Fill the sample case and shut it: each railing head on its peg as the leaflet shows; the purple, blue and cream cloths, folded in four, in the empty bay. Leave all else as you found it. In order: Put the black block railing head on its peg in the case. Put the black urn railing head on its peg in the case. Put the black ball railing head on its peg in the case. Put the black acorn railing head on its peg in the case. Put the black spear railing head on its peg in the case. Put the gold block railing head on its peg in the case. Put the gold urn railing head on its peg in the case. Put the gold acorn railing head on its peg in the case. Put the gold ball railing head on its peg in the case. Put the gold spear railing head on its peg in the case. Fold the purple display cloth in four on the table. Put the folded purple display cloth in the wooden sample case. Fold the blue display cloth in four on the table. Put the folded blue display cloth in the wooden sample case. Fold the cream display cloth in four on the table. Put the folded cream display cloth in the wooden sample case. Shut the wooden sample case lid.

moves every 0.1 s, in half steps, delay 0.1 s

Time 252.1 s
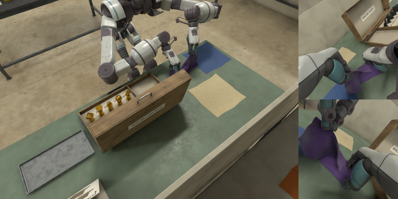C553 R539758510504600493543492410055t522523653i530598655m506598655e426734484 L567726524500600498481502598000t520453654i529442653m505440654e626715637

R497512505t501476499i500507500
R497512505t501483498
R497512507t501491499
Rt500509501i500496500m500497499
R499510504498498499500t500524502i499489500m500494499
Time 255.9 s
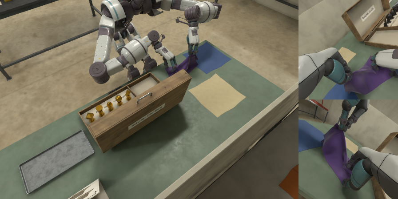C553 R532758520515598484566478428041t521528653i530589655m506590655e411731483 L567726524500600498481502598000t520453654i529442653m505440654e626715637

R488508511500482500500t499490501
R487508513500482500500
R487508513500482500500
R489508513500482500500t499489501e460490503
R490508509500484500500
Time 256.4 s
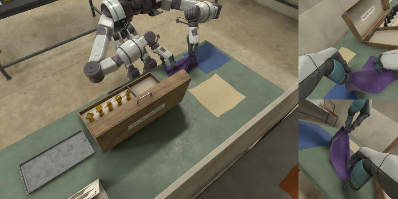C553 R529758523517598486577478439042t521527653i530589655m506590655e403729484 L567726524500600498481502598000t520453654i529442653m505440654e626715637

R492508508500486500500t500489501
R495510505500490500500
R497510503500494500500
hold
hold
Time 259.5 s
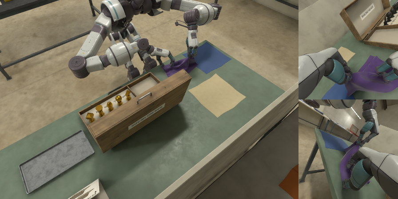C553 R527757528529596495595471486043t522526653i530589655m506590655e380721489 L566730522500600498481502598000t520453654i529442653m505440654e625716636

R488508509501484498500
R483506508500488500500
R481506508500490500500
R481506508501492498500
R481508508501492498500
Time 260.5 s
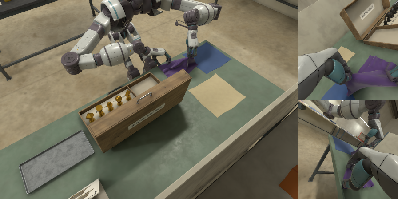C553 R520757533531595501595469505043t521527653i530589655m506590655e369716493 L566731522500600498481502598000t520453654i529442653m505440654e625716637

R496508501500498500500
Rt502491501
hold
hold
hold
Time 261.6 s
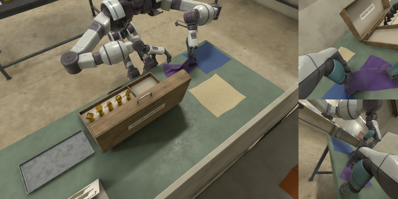C553 R519752532529596501596471501065t523510654i530596655m506596655e370715492 L566731522500600498481502598000t520453654i529442653m505440654e625716637

R515496474504532507500t499507500e537500483
R514496472504534509500
R514496472502534510500
R514498472502534508500t500501500
R513498475502534508500
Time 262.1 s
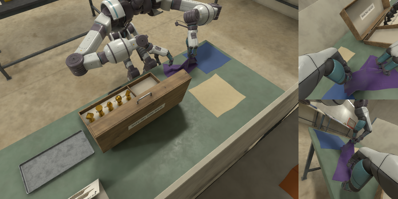C553 R523751525521598497593479471057t521519653i530596655m506596655e380715488 L566731522500600498481502598000t520453654i529442653m505440654e625716636

R513498475502532510500
R515498474502532510500e557494481
R514500472504534509500
R515498474504532509500
R513498475502530510500
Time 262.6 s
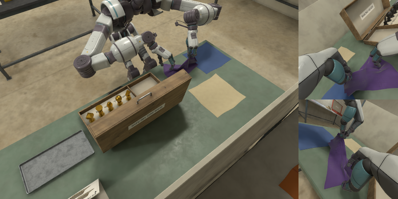C553 R526751517512599496581487443056t521519653i530596655m506596655e394716483 L566731522500600498481502598000t520453654i529442653m505440654e625717636

R513500476502528510500
R513502478502526508500
R514508480501522506500
R516516482501518506500e536500494
R514526489
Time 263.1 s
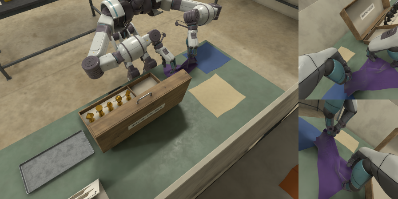C553 R529751511504600497565495424056t521519653i530596655m506596655e406716481 L566731522500600498481502598000t520453654i529442653m505440654e625717636

R511530495
R506530499498500500500
R502524500
R500520500
R500516500
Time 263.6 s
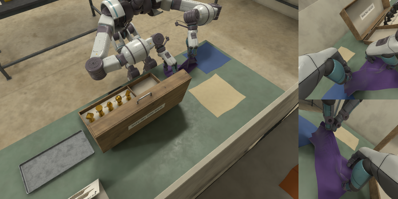C553 R531758509502600497562496421056t521519653i530596655m506596655e410719481 L566731522500600498481502598000t520453654i529442653m505440654e625717636

hold
hold
hold
R500512498502500501500
R501512498507500504500
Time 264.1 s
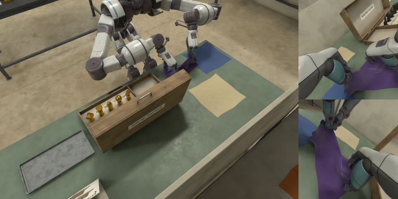C553 R531759509502600497562497421056t521520653i530596655m506596655e410719481 L566731522500600498481502598000t520453654i529442653m505440654e625717637

hold
hold
R498510500500500502500m500501500
hold
hold
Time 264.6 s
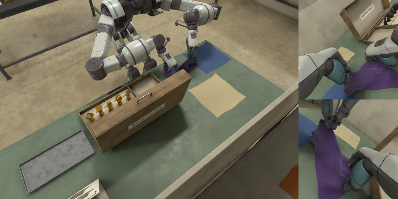C553 R531759509500600500562500421056t521520653i530596655m506596654e410719481 L566731522500600498481502598000t520453654i529442653m505440654e625717636

R500510500500500500500t500503500i500497500m500496500
Rt500507500i500493500m500493500
R498510500500500500500t500511500i500490500m500490500
Rt500512500i500488500m500489500
Rt500512500i500490500m500495500
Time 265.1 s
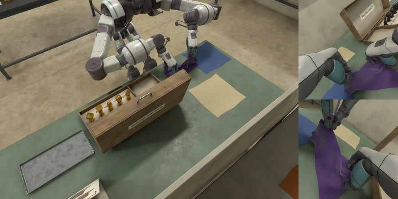C553 R531759509500600500561499421043t521525654i530589655m506588654e410719481 L566731522500600498481502598000t520453654i529442653m505440654e625717636

Rt501506500i500495500m500495500
Rt501505500i500497500m500497500
Rt501504499i500497500m500499500
Rt502515497i500490498m500496499
Rt503524493i500485495m500493497
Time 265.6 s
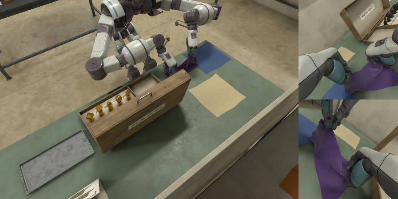C553 R531759509500600500561500421028t521533653i530581655m506582654e410719481 L566731522500600498481502598000t520453654i529442653m505440654e625717636

Rt502520494i500487496
Rt501508497i500494498m500496499
Rt499498501i500500501m500500501
Rt499495502i500502502m500502502
Rt499494503i500503502
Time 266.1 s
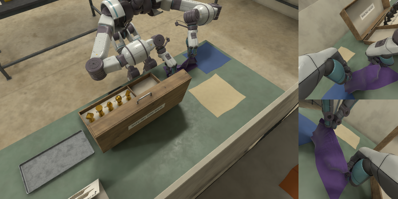C553 R531760509501600499561499421004t523548650i530570652m506575652e410720481 L566731522500600498481502598000t520453654i529442653m505440654e625717636

Rt499494502m500501501
Rm500500501
hold
Rt500496502
Rt500498501i500502501
Rt501506499i500497500m500498500
R500506500t502515495i500490497m500494498
Rt502520492i500487495m500492497
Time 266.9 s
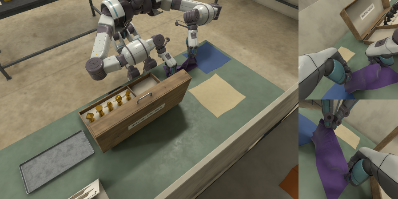C553 R531759509501600499561499421006t522546651i530570653m506574654e410720481 L566731522500600498481502598000t520453654i529442653m505440654e625717636

Rt502517494i500489496m500493498
hold
Ri499488496
Rt501518493m500496498
Ri499487495m500495498
Ri499486495
hold
Rt502519493
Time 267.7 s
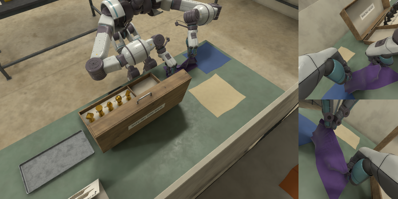C553 R531759509501600499561499421000t522549651i529568653m505568652e410720481 L566731522500600498481502598000t520453654i529442653m505440654e625717636

hold
Rm501495499
hold
Rt502520492i500485494
R498500500 L500500500
R498494499 L498498500500498500500
R496484499500498500500e496486499 L497496503500496500500
R496474499500496500500e493478497 L497494505500496500500
R493464497500496500500 L496492507500494500500
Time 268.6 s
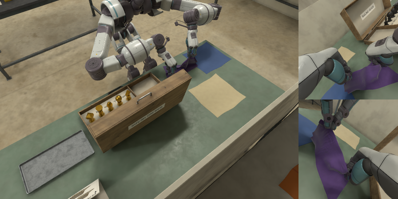C553 R531758509500600500562499421000t523548651i529568654m506568653e410718481 L566730522500600498479502598000t520453654i529442653m505440654e625716636

R491460496500496500500 L496492507502494500500
R489460496 L496492507502492500500
R488460494500498502500 L496492507500490500500
R490460492500496500500 L494490510500490500500
R490460492500496500500 L493488512502490500500
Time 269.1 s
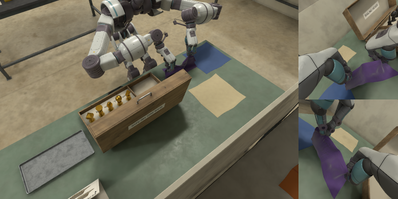C553 R528748508500600499564499423000t523548651i529568654m506568653e407713480 L565728524500600498473502596000t520453654i529442653m505440654e625715635

R488460493e485474499 L492486510502490500500
R486460493500498500500e484472500 L492486510502488500500
R487462495 L493488512500488500500
R488460494500496502500 L492488510500490500500
R488458493 L494488510502490500500
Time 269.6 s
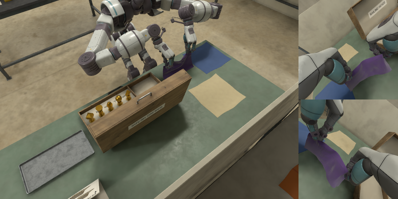C553 R525737506501600499566499425000t523548651i529568654m506567653e403707480 L563725527500600499463501593000t520453654i529442653m505440654e625713633

R488460493500498500500 L494490508502492500500
R488462491500498500500 L496492507502492500500
R488462493 L496492507502494500500
R490468494500498500500 L495494505500494500500
R493474496500498500500e488484501 L497496505500496500500
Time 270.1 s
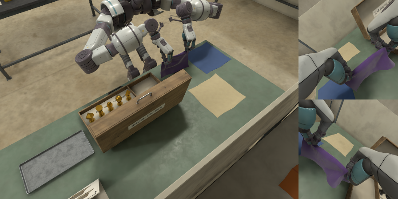C553 R522726504500600500568500427000t523548651i529568654m506567653e400702481 L561722530500600500456500590000t520453654i529442653m505440654e625710630

R493480497e490486500 L499496502500496500500
R495486497500498500500e492488502 L499496502
Re496498501
hold
R500500500m500495498
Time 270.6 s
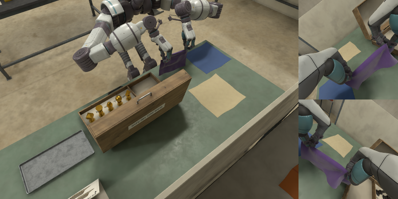C553 R521721503500600499570499428000t523549651i529568654m506567653e398699481 L561721530500600500453500588000t520453654i529442653m505440654e625710629

hold
hold
Rt502521492
hold
L499500502
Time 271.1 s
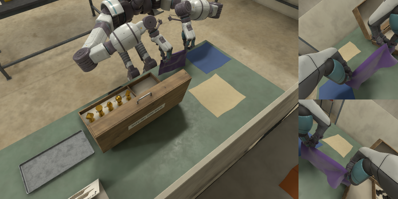C553 R521721503500600499570499428000t523549651i529568654m506567653e398699481 L561721530500600500453500588000t520453654i529442653m505440654e625710629

hold
Ri500484494
hold
hold
hold
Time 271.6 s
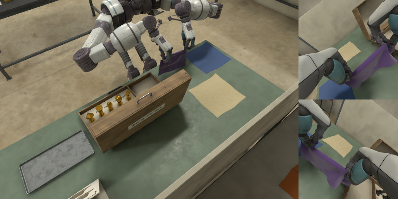C553 R521721503500600499570500428000t523549652i531568654m506567653e398699481 L560721531500600500453500588000t520453654i529442653m505440654e625710629

hold
hold
hold
hold
hold
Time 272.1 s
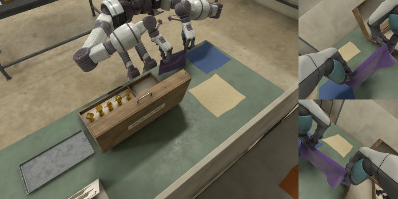C553 R521721503500600500570500428000t523549652i531568654m506567653e398699481 L560721531500600500453500588000t520453654i529442653m505440654e625710629

hold
hold
R501506498 L501506498
R503512495 L505512495
R506522490 L506522492
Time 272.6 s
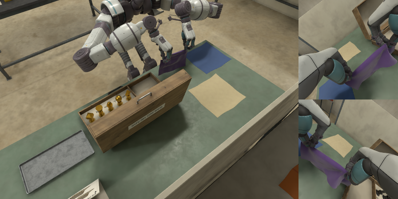C553 R521722503500600499570499428000t523549652i531568654m506567653e398700481 L560721530500600500453500589000t520453654i529442653m505440654e625710629

R509528488 L510528489e499508506
R512532483 L513534485
R514534480 L514534482
R515536476 L515536478
R517534476 L517534476
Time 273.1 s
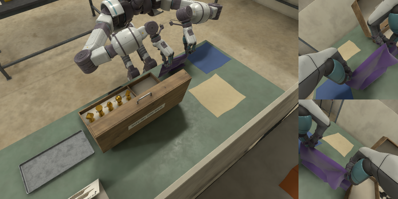C553 R523729499500600500569500428000t523549652i531568654m506567653e399704481 L563729527500600500454500589000t520453654i529442653m505440654e625714631

R519532475e502510500 L519532475
R519532475 L519532475
R518530473 L519532475
R518532473 L519532475
R519532475 L518532473
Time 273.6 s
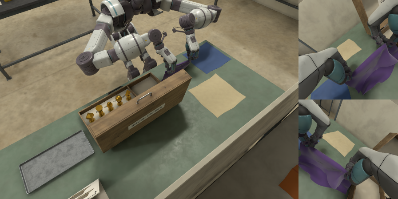C553 R528738493500600500569500428000t523549652i531568654m506567653e400708481 L568738520500600500453500588000t520453654i529442653m505440654e624719631

R519532475 L518532473e498510499
R518532473 L517532476e498508499
R518532473 L519530475
R517534476 L516532474
R518532473 L518532473
